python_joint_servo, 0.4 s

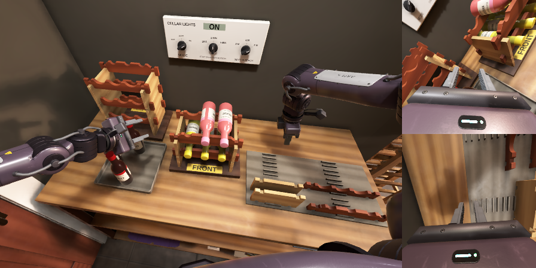R joints 96 50 -125 69 -70 6 42, 518 -457 127, -7 -17 -98, -93 38 0, 23. L joints 86 56 -114 105 -4 -7 36, 600 98 230, 62 -60 -50, -74 -22 -64, 47. Torso joints 819. Base. Head -12 50. Camera 132 -17 725, 62 -13 -77, -21 -98 0
right.servo_j([1.678, 0.874, -2.186, 1.208, -1.213, 0.107, 0.739])
right.gripper.move(0.023)
left.servo_j([1.503, 0.979, -1.985, 1.830, -0.068, -0.120, 0.629])
left.gripper.move(0.047)
torso.move(0.819)
base.move(0.000, 0.000, 0.000)
head.move(-0.211, 0.874)

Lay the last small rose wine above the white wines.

right.servo_j([1.680, 0.875, -2.186, 1.210, -1.215, 0.107, 0.739])
left.servo_j([1.583, 0.930, -1.933, 1.617, -0.353, 0.097, 0.905])
head.move(-0.209, 0.874)
